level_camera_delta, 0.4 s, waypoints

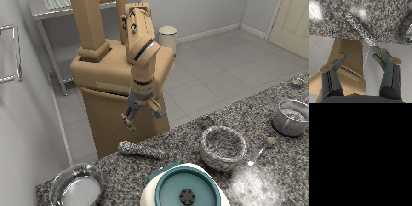R -45 435 418, -8 99 6, -79 -3 -61, 54, tips 0 -35 122, 10 33 123, -10 33 123. Camera 574, -1 66 75, 100 2 0

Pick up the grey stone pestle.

R513548480503427499502t500499500i500501500m500501500
